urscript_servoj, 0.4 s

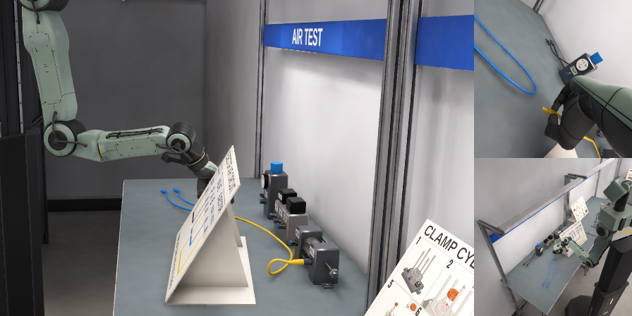R joints -12 2 98 22 -71 -57, 535 170 45, 14 -13 -98, 45 89 -5, 0, tips 22 43 128, 25 68 130, 8 52 78, -13 50 70. Torso joints 830. Base. Camera 1204 -1321 565, -37 91 -21, 92 38 3
servoj([-0.2081, 0.0305, 1.7096, 0.3761, -1.2415, -0.9924])
rq_move(255)
set_thumb([0.022, 0.043, 0.128])
set_index([0.025, 0.068, 0.130])
set_middle([0.008, 0.052, 0.078])
set_ring([-0.013, 0.050, 0.070])
set_torso([0.830])
set_base([0.000, 0.000, 0.0000])

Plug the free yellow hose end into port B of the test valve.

servoj([-0.2081, 0.0320, 1.7176, 0.3745, -1.2524, -0.9876])
set_thumb([0.024, 0.052, 0.124])
set_index([0.026, 0.058, 0.124])
set_middle([0.008, 0.054, 0.075])
set_ring([-0.013, 0.052, 0.067])
set_base([0.000, 0.000, 0.0006])
